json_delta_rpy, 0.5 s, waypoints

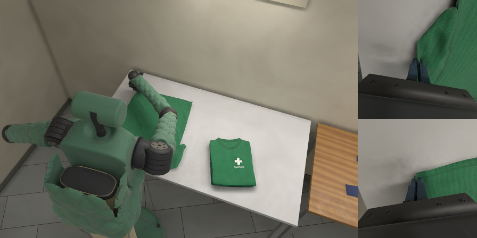R 912 212 836, 20 0 -98, 1 -100 0, 3. L 414 277 839, 0 0 -100, -4 -100 0, 5. Base. Camera -559 -487 2609, 58 14 -80, 27 -96 2

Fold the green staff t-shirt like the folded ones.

{"right": {"position": {"x": -0.5, "y": -11.6, "z": 21.2}, "rotation": {"roll": 1.9, "pitch": -0.4, "yaw": 0.0}, "grip": 0.00}, "left": {"position": {"x": 0.3, "y": -23.2, "z": 44.9}, "rotation": {"roll": 1.9, "pitch": 0.1, "yaw": 0.0}, "grip": 0.05}, "base": {"forward": 0.2, "left": 0.0, "turn_left": 0.0}}
